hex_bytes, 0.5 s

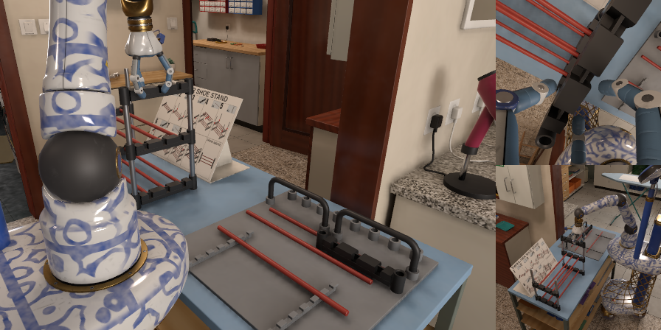R -257 222 1010, 5 100 6, 68 1 -73, 58, tips 0 -39 147, 31 19 146, -31 18 147. Base. Camera 1366, 1 40 92, 100 -2 0

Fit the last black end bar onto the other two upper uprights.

8518FB62E8048027E39028007F380181380B7FF7DF8187FF800800800
